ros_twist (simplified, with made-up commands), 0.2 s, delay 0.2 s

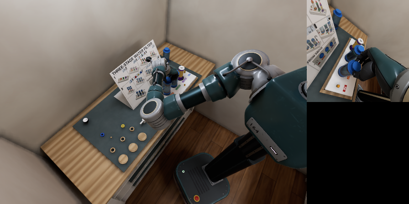R 119 -564 186, 0 0 -100, -91 -42 0, 32, tips 13 24 125, 21 70 126, 4 70 124, -12 66 121, -28 68 109. Base. Camera 480 54 954, -22 -52 -82, -92 39 0

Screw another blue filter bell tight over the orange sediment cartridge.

twist: {linear: {x: -0.004, y: -0.001, z: 0.006}, angular: {x: 0.02, y: 0.02, z: 1.74}}
gripper: {position: 0.052}
thumb: {thumb_x: 0.001, thumb_y: -0.049, thumb_z: 0.005}
index: {index_x: -0.002, index_y: 0.034, index_z: -0.004}
middle: {middle_x: 0.000, middle_y: 0.030, middle_z: 0.005}
ring: {ring_x: 0.000, ring_y: 0.040, ring_z: 0.000}
little: {little_x: 0.000, little_y: 0.045, little_z: 0.000}
cmd_vel: {linear: {x: 0.000, y: 0.000}, angular: {z: 0.00}}
